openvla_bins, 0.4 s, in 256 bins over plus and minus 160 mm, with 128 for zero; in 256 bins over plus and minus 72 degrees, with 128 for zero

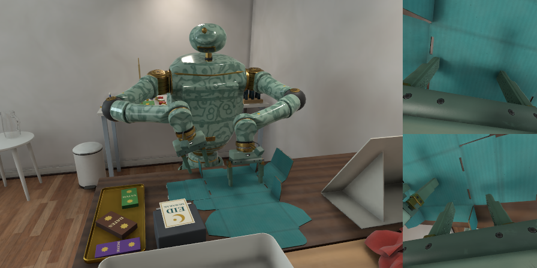R -11 118 960, 30 88 37, -93 36 -8, 58. L 165 177 984, 4 99 16, -98 7 -19, 106. Base. Camera 518, 0 -94 -34

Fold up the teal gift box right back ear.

127 172 75 125 123 145 134 128 128 128 128 128 128 247 128 128 128
